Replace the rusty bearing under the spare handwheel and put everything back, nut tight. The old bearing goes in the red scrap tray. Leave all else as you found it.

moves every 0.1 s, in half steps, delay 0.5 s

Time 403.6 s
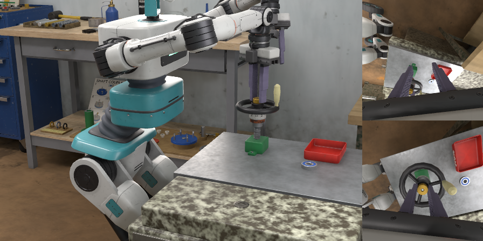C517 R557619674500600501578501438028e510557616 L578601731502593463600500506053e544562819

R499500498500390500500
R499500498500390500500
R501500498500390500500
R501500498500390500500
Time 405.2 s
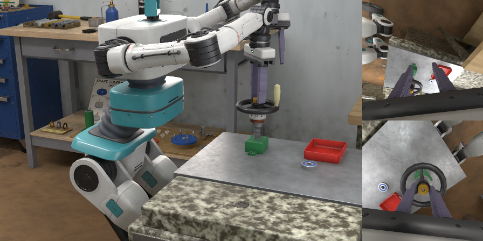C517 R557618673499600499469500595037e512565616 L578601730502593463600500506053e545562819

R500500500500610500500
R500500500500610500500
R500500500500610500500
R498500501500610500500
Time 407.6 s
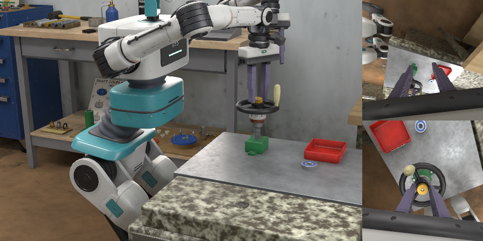C517 R557618674500600500406500467037e506544619 L578601731502593463600500506053e545562819

R500500500500500500463
hold
hold
hold
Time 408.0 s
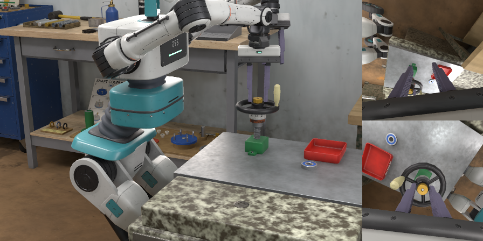C517 R557618674500600500401500514037e505542620 L578601731502593463600500506053e545562819

hold
hold
hold
hold
R500500500500466500500
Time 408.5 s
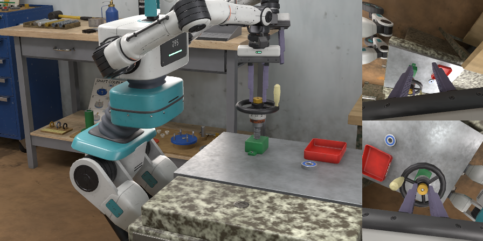C517 R557618674500600500401500514029e505542620 L578601731502593463600500506053e545562819

R500500500500432500500
R500500500500410500500
R500500500500398500500
R500500500500392500500e506518492
R500500500500390500500
R500500500500390500500
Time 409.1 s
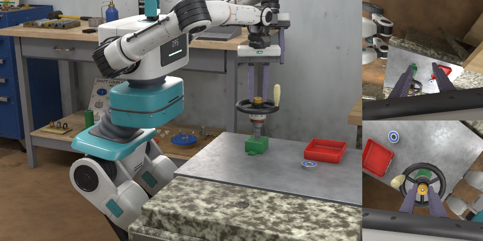C517 R557618674500600500401500489029e506543619 L578601731502593463600500506053e544562819

R498500501500390500500
R498500501502390499500
R498500499502390499500
R498500499500390500500
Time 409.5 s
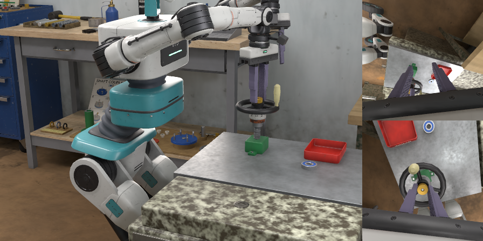C517 R557618674500600500430500428029e507547618 L578600731502593463600500506053e544562819

R498500499501390502500
R498500499501390502500
R499500498500388500500
R499500498500388500500e505510503
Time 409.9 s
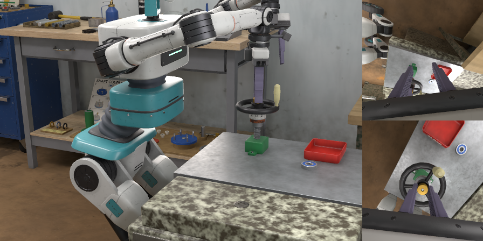C517 R557618674500600500517500401029e509553616 L578601731502593463600500506053e544562819

R499500498500390500500
R499500498500390500500
R499500498500390500500
R499500498500390500500
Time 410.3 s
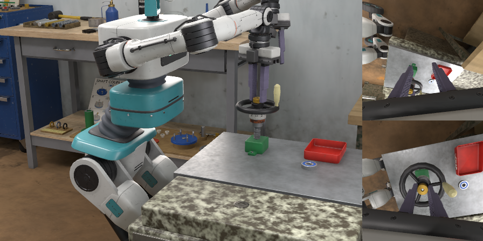C517 R557618674500600501584501446028e510557616 L578601731502593463600500506053e544562819

R499500498500390500500
R499500498500390500500
R499500498500390500500
R499500498500390500500
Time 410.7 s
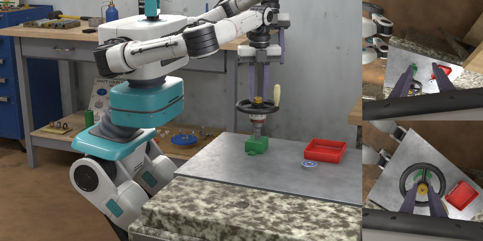C517 R557618674499600500596500526028e511560616 L578601731502593463600500506053e544562819

R501500498500392500500
R501500498500404500500
R501500498500422500510
R499500498500454500509
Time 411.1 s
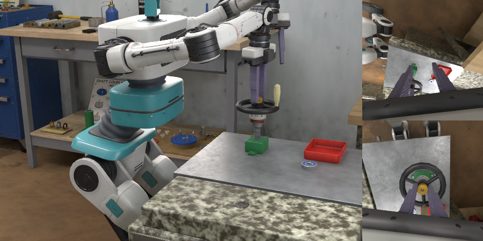C517 R557618674499600500545500589028e512563616 L578601731502593463600500506053e544562819

hold
R499500498500498500500
hold
R501500502
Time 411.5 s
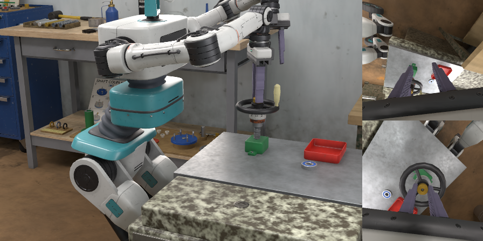C517 R557618674500600499476500597028e512565616 L578601731502593463600500506053e544562819

R501500502500506500500
R501500502500532500500
R500500500500564500500e498488501
R500500500500588500500
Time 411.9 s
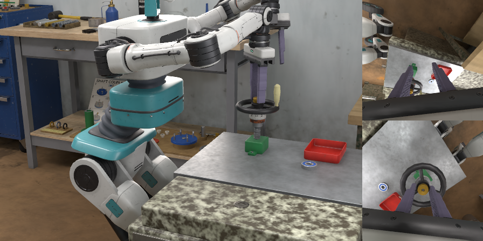C517 R557618673500600499469501595037e512565616 L578601730502593463600500506053e545562819

R500498500500602500500
R500500500500610500500
R500500500500610500500
R500500500500610500500
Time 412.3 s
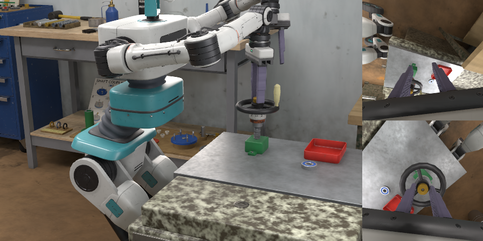C517 R557618674500600499493501600037e512564616 L578601730502593463600500506053e544562819

R500500500500610500500
R500500500500610500500e493480498
R500500500500610500500
R500498500500610500500
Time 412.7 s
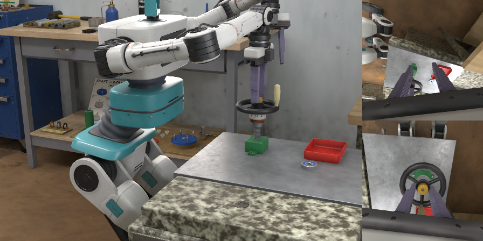C517 R557618674499600500567501575037e511562616 L578601731502593463600500506053e544562819

R500500500500610500500
R500500500500610500500
R500500500500610500500
R500500500500610500500
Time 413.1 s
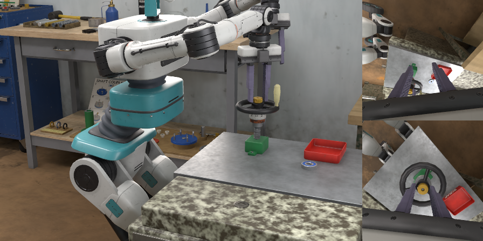C517 R557618674499600500599501511037e511559616 L578601730502593463600500506053e544562819

R500500500500610500500
R500500500498610501500
R500500500498610501500
R501500502500610500500e491474505
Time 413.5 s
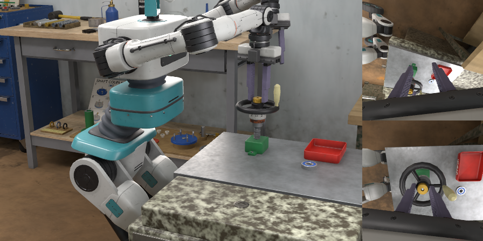C517 R557618674499600501568501426037e509555616 L578601731502593463600500506053e544562819

R500500500500610500500
R500498500500610500500
R500500500500610500500
R500500500500610500500
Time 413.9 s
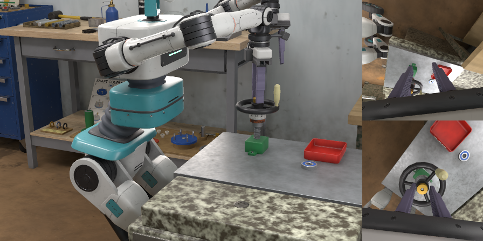C517 R557618674500600500491500400037e508552617 L578601731502593463600500506053e544562819

R500500500500608500500
R500500500498596501500
R500500500498578501500
R500500500500546500500
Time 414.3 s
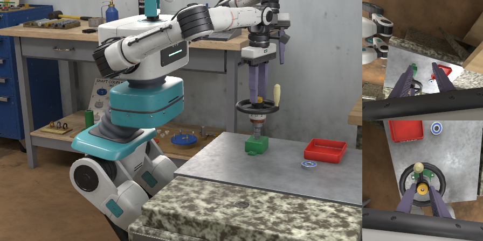C517 R557618674500600501420500440037e507547618 L578601731502593463600500506053e545562819

R500500500
hold
R500500500500500500462
R500500500
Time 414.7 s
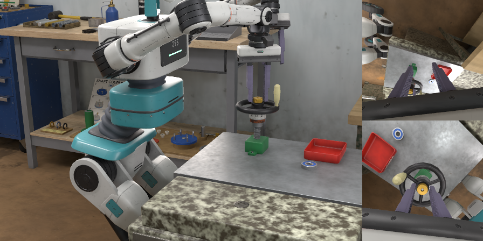C517 R557618674500600500400500507037e505542620 L578601731502593463600500506053e545562819

hold
hold
hold
hold
hold
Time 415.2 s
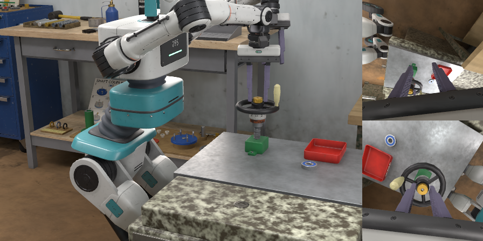C517 R557618674500600500401500514037e505542620 L578601731502593463600500506053e545562819

hold
R500500500500468500500
R500500500500432500500
R500500500500410500500
R500500500500398500500
R500500500500392500500
R500500500500390500500
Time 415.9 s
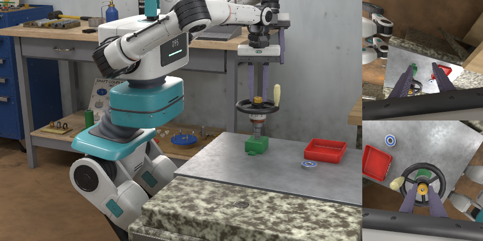C517 R557618674500600500401500511029e505543620 L578601731502593463600500506053e544562819

R498500501500390500500e505516494
R498500501502390499500
R498500501501388502500
R498500499501388502500
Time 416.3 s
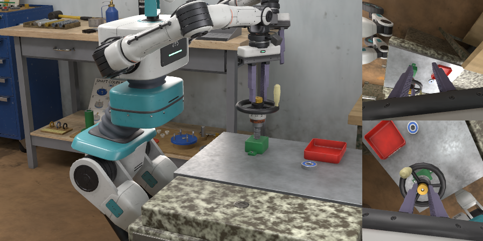C517 R557618674500600500417500444029e507547618 L578601731502593463600500506053e544562819

R498500499502390499500
R498498499500390500500
R498498499501390502500
R498498499501390502500
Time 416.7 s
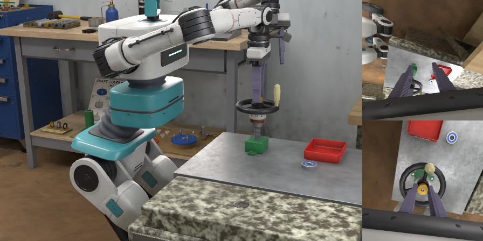C517 R557618674500600500485500401029e508552617 L578601731502593463600500506053e544562819

R499498498501390502500
R499498498501390502500e502506501
R499498498500390500500
R499498498500390500500
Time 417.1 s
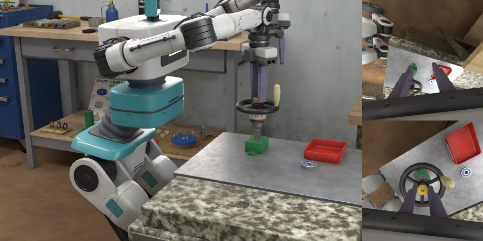C517 R557618674500600500564500423029e510556616 L578601731502593463600500506053e544562819

R499498498500390500500
R499498498500390500500
R499498498500390500500
R499498498500390500500
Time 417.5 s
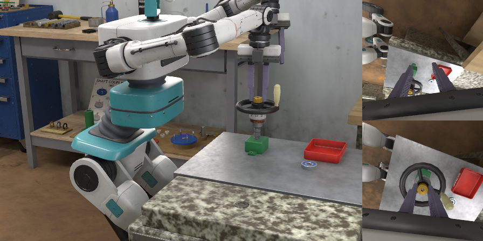C517 R557618674500600500600500495029e510559616 L578601731502593463600500506053e544562819

R501498498500390500500
R501498498500392500500
R501498498500404500500
R501498498500422500510
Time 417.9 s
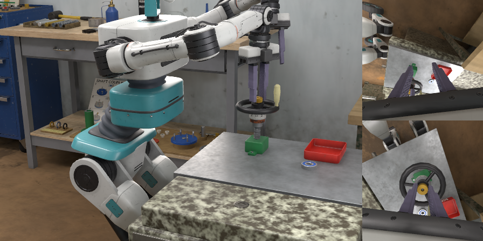C517 R557618674499600500571500571029e511562616 L578601731502593463600500506053e544562819

R501498498500454500508
hold
R500498500500498500500
R500500500
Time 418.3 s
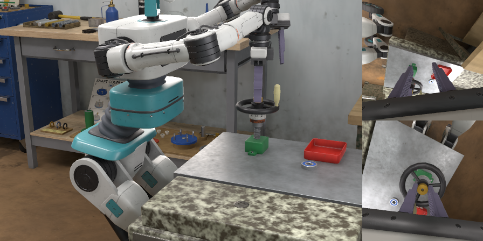C517 R557618674499600500497500600029e512565616 L578601731502593463600500506053e544562819

hold
R500500500500506500500
R500500500500532500500
R500500500500564500500
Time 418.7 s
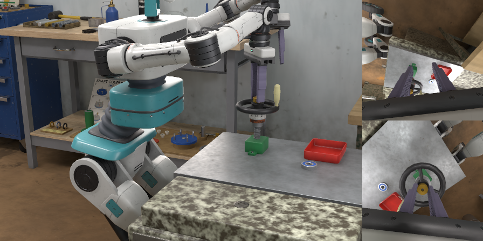C517 R557618673500600499469501595039e512565616 L578601731502593463600500506053e545562819

R500500500500588500500
R500500500500602500500
R500500500500610500500e496482499
R500500500500610500500
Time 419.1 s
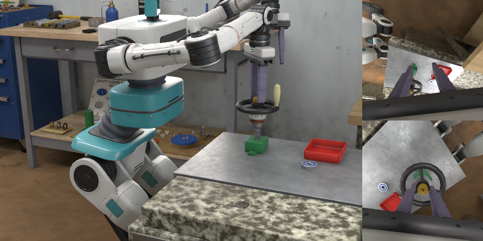C517 R557618674500600499473500596037e512565616 L578601730502593463600500506053e545562819

R500500500500610500500
R500500500500610500500
R500500500500610500500
R500498500500610500500
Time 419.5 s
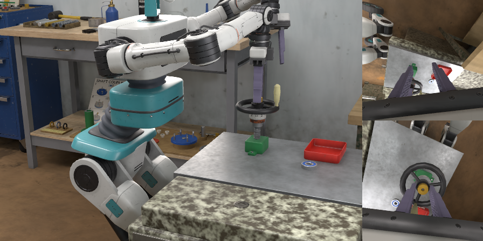C517 R557618674499600500540501591037e511562616 L578601731502593463600500506053e544562819

R500500500500610500500
R501500502500610500500
R500500500500610500500
R500500500500610500500e494478502
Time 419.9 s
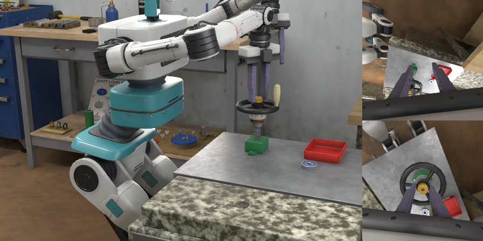C517 R557618674499600500595501531037e511560616 L578601731502593463600500506053e544562819

R500500500500610500500
R500500500498610501500
R500500500500610500500
R500500500500610500500
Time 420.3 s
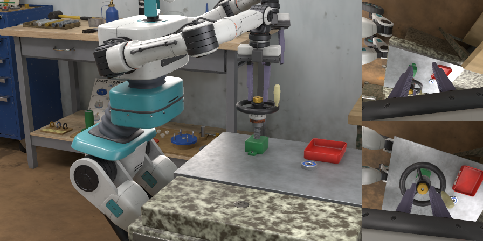C517 R557618674499600500587501451037e510557616 L578601731502593463600500506053e544562819

R500500500500610500500
R500500500500610500500
R500498500500610500500
R500498500500610500500e493472511
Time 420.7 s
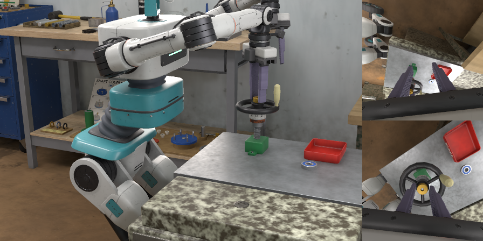C517 R557618674499600500522500402037e509553616 L578601731502593463600500506053e544562819

R500500500500610500500
R500500500498608501500
R500500500499596502500
R500500500500578500500
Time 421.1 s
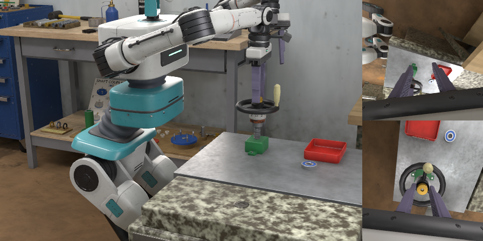C517 R557618674500600501443501418037e507549617 L578601731502593463600500506053e544562819

R500500500500546500500
R500500500500516500500
R500500500
R500500500500498500463
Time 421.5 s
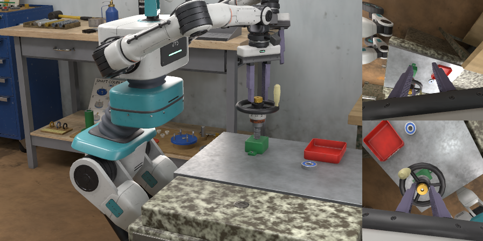C517 R557618674500600500401500485037e506543620 L578601730502593463600500506053e544562819

R500500500
hold
hold
hold
